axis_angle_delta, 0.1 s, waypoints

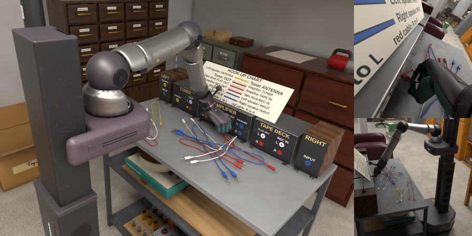R 675 14 25, 28 0 -96, 0 -100 0, 0, tips 18 37 105, 19 52 107, 6 43 73, -10 40 65, -21 39 59. Base. Camera -328 -666 697, 63 63 -46, 73 -68 6

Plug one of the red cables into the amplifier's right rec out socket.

position: 1.1 0.1 0.4; rotation: 0.56 0.59 -0.57 0.2; gripper: 0.0; thumb: 0.3 2.2 -1.4; index: 0.4 -1.9 -1.4; middle: 0.0 0.0 -0.4; ring: 0.0 0.0 -0.4; little: 0.1 0.0 -0.3
base: 0.0 0.0 0.0
